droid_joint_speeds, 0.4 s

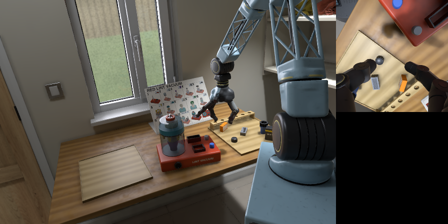R joints 74 24 26 123 -16 37 -29, 388 -416 167, 1 0 -100, 99 -13 1, 55, tips 0 -43 176, 30 125 157, 0 36 178, -30 125 157. Torso joints 506. Base. Camera 119 649 699, 44 -80 -40, -89 -44 -10

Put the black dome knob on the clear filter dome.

[0.02, 0.30, -0.27, -0.01, -0.13, -0.31, 0.11, 0.68, 0.000, -0.004, 0.000, 0.000, -0.001, -0.002, 0.000, -0.004, 0.000, 0.000, 0.000, -0.003, 0.000, 0.000, 0.000, 0.000]
